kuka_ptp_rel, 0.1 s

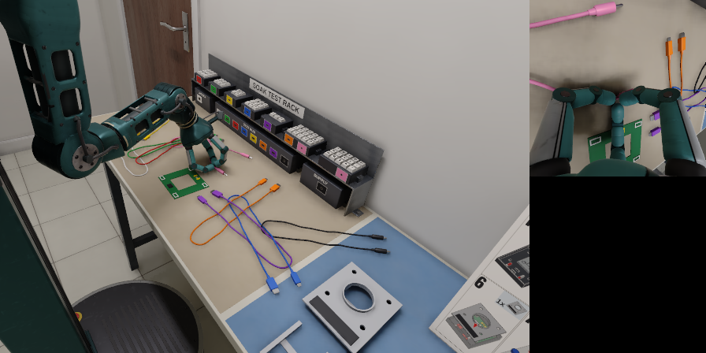R joints -21 -13 113 -3 -66 131, 385 27 8, 27 -47 -84, -53 -80 28, 8, tips 0 -13 136, 10 6 135, -11 6 136. Torso joints 715. Base. Camera -30 -603 554, 56 57 -60, 76 -64 9

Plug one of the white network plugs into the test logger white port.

GRIP(17.0)
